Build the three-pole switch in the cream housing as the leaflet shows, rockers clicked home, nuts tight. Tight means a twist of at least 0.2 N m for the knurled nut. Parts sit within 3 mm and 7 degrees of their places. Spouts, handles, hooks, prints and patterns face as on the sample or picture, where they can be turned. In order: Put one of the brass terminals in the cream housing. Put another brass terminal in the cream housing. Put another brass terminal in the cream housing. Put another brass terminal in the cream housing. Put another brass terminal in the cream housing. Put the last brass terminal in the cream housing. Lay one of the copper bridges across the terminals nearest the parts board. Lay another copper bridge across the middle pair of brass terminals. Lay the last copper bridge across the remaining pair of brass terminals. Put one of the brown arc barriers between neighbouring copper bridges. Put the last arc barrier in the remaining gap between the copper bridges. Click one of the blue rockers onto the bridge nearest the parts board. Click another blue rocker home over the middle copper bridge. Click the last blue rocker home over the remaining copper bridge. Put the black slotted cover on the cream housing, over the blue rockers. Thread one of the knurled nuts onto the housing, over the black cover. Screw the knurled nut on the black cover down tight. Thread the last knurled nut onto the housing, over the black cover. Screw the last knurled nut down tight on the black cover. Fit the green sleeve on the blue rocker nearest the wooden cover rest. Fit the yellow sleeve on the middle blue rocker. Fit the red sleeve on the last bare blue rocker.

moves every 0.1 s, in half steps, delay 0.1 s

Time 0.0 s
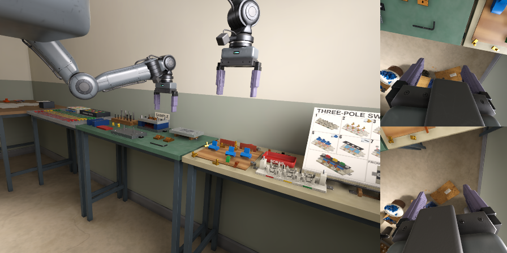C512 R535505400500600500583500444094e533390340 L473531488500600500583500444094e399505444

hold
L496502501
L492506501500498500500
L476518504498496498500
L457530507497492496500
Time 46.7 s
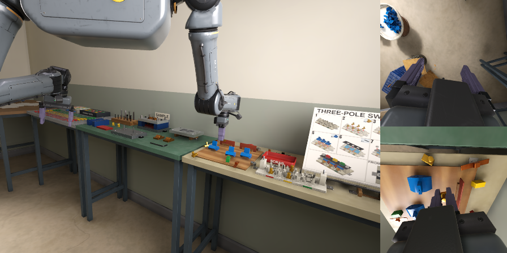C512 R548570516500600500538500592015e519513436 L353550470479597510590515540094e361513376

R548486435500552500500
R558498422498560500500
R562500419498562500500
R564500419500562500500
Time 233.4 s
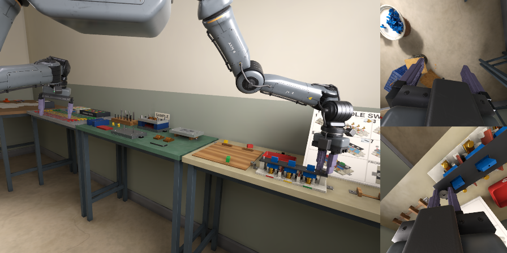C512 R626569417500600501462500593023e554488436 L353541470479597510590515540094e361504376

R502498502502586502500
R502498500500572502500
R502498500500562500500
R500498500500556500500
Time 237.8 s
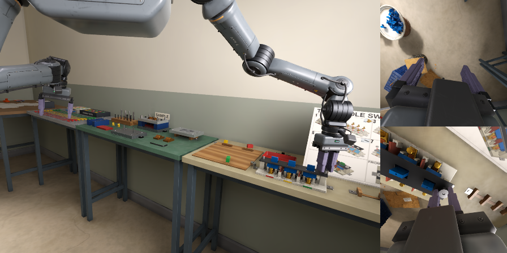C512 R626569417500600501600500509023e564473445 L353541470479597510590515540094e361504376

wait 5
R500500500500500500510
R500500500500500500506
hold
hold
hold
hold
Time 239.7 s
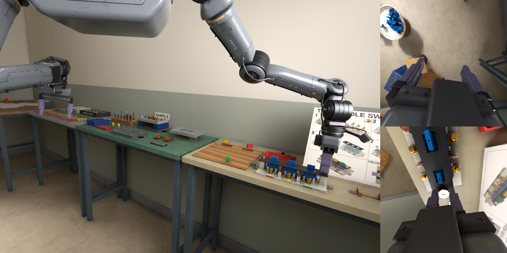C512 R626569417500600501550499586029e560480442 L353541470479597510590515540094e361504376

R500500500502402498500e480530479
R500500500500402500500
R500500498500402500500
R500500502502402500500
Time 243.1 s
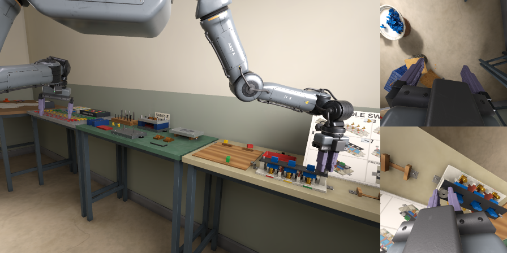C512 R626569417500600501400500501024e549496426 L353541470479597510590515540094e361504376

R500498500500598502500
R500498500498596500500
R500498502498596500500
R500498500500594502500
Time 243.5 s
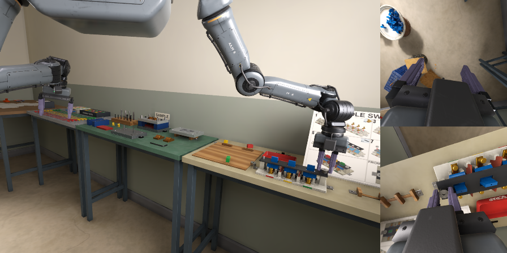C512 R626569417500600501427500568024e553491433 L353541469479597510590515540094e361504376

R498498500502598502500
R498498500500594502500
R500498500500582502500
R502498500500566500500
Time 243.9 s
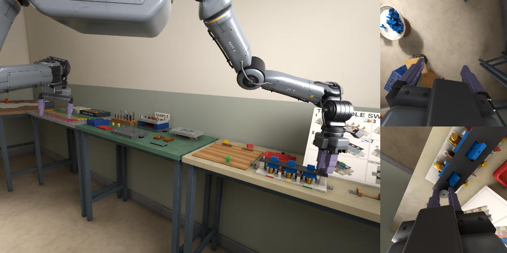C512 R626569417500600501490499600024e557485439 L353541470479597510590515540094e361504376

R500498500500560500500e506490509
R500498500500558500500
R500498500500550502500
R500498500500538500500
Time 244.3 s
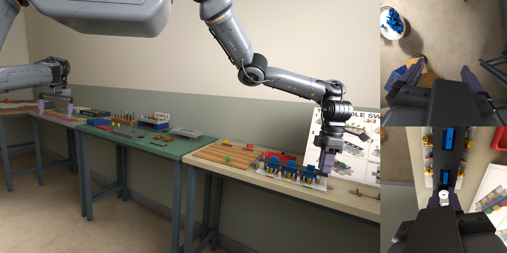C512 R626569417500600501536499593025e558482441 L353541470479597510590515540094e361504376

R500498500500522500500
hold
hold
R502498500500516500500
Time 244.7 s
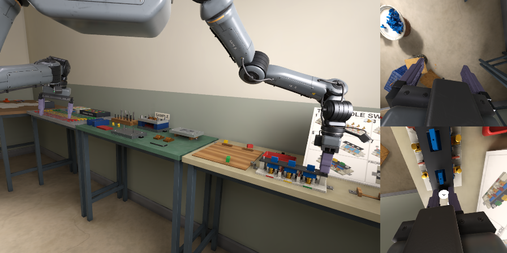C512 R626569417500600501553499585024e560480442 L353541470479597510590515540094e361504376

R502498500500532500500
R500498500500534500500
R500498500500530500500
R500500500500518500500
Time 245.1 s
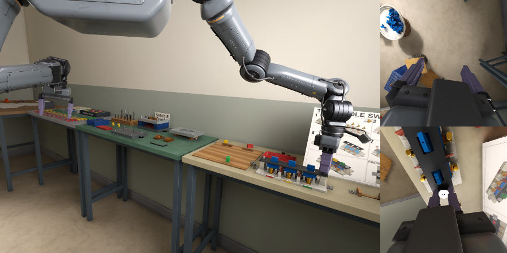C512 R626569417500600501567500574023e561479443 L353541470479597510590515540094e361504376

hold
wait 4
R500500498500504500500
hold
hold
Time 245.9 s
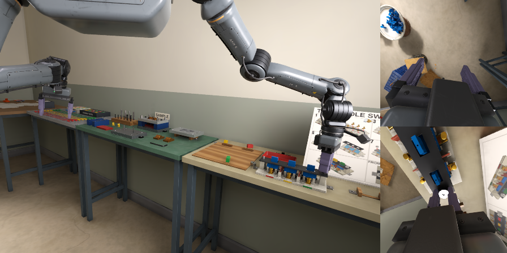C512 R626569417500600501572500569023e561478443 L353541470479597510590515540094e361504376

R500500498500522500500
R500500498500536500510
R500500498500528500506
hold
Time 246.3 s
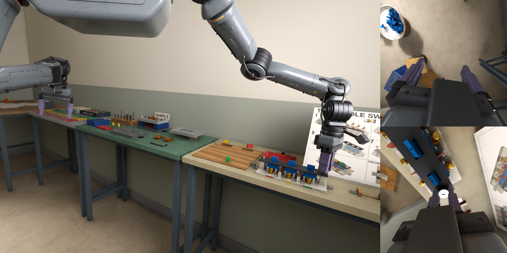C512 R626569417500600501581500558024e562477443 L353541470479597510590515540094e361504376

hold
hold
hold
hold
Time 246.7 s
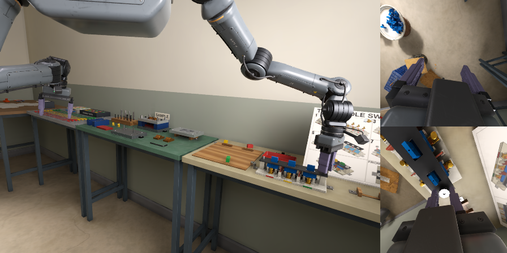C512 R626569417500600501583500556030e562477444 L353541470479597510590515540094e361504376

R500492502
R498482502500500500506
R497470505500494500500
R493464507502484500500
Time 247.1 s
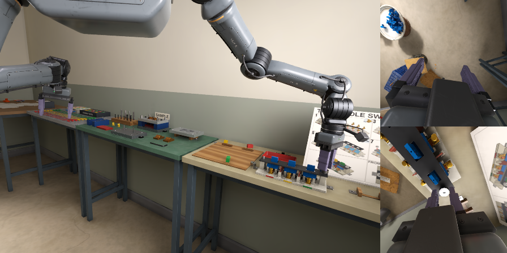C512 R626566417500600501583499556030e562476445 L353541470479597510590515540094e361504376

R479472518502460502500e493480532
R462488530502432502500e490466548
R448496543503416504500e481460558
R439500546503408504500e477458558
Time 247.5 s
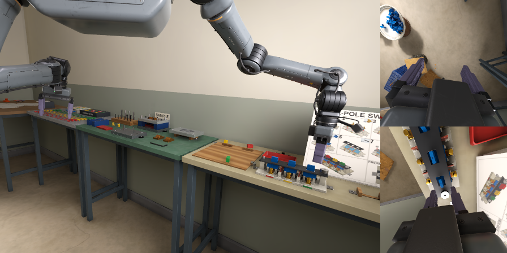C512 R620561422499600502556499583036e560472452 L353541470479597510590515540094e361504376

R439500548504404501500e475452559
R439500550506402501500e468464552
R439500548506402501500e459480545
R437502549506404501500e456486540
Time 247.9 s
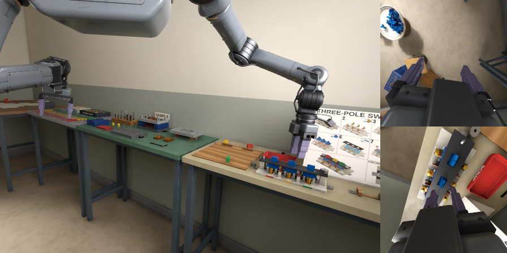C512 R606561433496600504485495599036e554463464 L353541470479597510590515540094e361504376

R439500548508404501500e451490536
R441500548508404501500e453484536
R439500548508404499500e449490533
R439500550510404498500e448488531
